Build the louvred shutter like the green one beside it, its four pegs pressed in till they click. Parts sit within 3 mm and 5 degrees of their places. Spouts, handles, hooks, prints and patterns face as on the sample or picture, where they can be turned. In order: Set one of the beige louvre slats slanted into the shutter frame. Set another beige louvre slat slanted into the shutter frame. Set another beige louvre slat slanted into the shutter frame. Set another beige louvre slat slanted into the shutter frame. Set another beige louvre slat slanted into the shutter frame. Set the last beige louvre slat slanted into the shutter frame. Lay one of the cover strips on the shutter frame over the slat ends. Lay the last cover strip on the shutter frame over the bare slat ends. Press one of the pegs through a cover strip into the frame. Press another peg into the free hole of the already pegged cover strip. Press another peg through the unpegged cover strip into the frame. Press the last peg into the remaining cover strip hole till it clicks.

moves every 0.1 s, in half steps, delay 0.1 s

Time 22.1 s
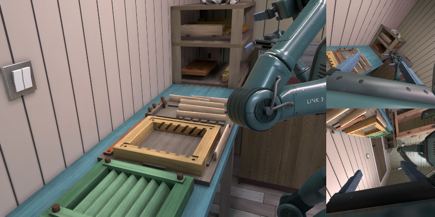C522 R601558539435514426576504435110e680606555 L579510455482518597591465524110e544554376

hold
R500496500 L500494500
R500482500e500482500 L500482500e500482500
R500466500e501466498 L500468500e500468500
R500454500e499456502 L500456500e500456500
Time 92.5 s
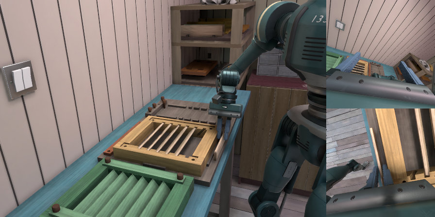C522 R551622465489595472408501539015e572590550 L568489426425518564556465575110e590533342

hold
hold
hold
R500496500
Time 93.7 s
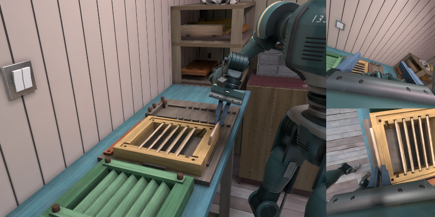C522 R544605461467593482411475537008e560587538 L568489426425518564556465575110e590533342

R468502480515500535500
R468504480515500535500
R469506481514500533500
R471508482513500530500
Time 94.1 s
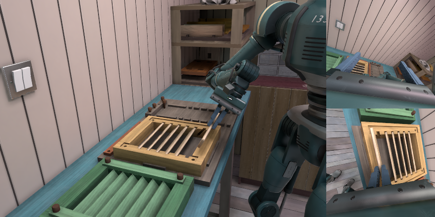C522 R537606457444582492421449533008e556585531 L568489426425518564556465575110e590533342

R478516486510500524500
R485522490507498517500
R492520493504498509500
R497514496
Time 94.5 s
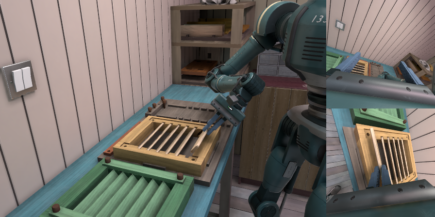C522 R533610454433574496428436529008e556585528 L568489426425518564556465575110e590533342

hold
hold
hold
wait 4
R494508503501500503500
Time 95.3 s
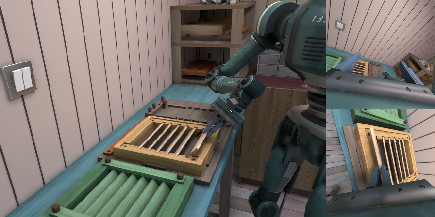C522 R533611454433574496428437529008e556586528 L568489426425518564556465575110e590533342

R488514505
R486516504501500503500
R489514503
R494510503
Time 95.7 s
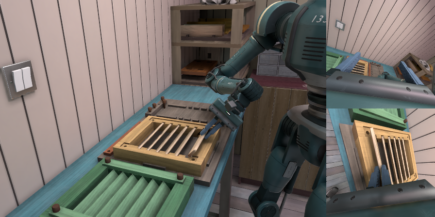C522 R531614455432573497429435529008e556586529 L568489426425518564556465575110e590533342

R496506503
hold
hold
hold
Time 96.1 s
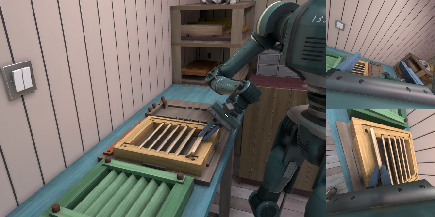C522 R530615455431573497430435529008e556586530 L568489426425518564556465575110e590533342

R500500500500500500510
R500500500500500500505
hold
hold
R509492496
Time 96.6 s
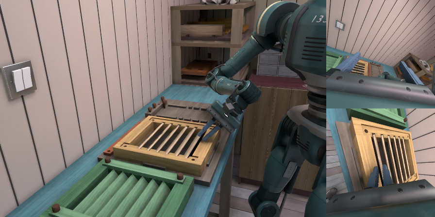C522 R530615455431573497430435529012e556586530 L568489426425518564556465575110e590533342

R521474491
R522462498498506499500
R515464515493520496500
R503476531487528495527
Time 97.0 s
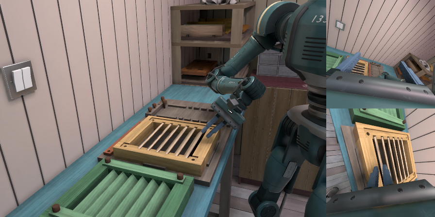C522 R534609455432573498430436532013e556586527 L568489426425518564556465575110e590533342

R491490541484532496500
R483500548482532495500
R480504549483532493500e511502533
R478506549485532494500
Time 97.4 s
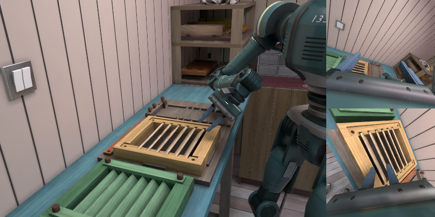C522 R532607464435576505439444556040e560588533 L568489426425518564556465575110e590533342

R478506549485532494500
R479506548485532494500
R479506548484532496500
R479506548484532496500
